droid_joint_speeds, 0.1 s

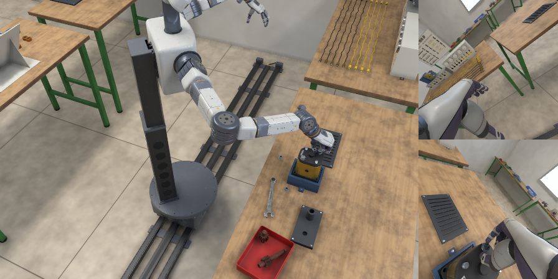R joints 46 89 -54 90 77 -47 21, 513 -591 183, -1 0 -100, 97 -25 -1, 12, tips 15 28 124, 15 66 126, 7 43 70, -10 41 64, -22 39 57. L joints 60 54 -40 65 87 -75 -40, 645 425 217, 0 0 -100, -76 65 0, 96, tips 15 10 123, 21 -103 125, 4 -104 126, -13 -104 122, -29 -103 103. Torso joints 815. Base. Camera -217 -1457 1372, 19 66 -73, 95 -30 -3

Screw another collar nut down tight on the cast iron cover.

[0.05, -0.24, 0.15, -0.66, 1.43, -0.39, -2.61, 0.88, 0.000, 0.000, 0.000, 0.000, 0.000, 0.000, 0.008, -0.003, 0.012, 0.000, -0.004, 0.016, 0.000, 0.000, 0.000, 0.00, -0.01, 0.00, -0.01, 0.00, 0.00, -0.01, 0.00, 0.000, 0.000, 0.000, 0.000, 0.000, 0.000, 0.000, 0.000, 0.000, 0.000, 0.000, 0.000, 0.000, 0.000, 0.000, 0.000, 0.000, 0.000, 0.00]
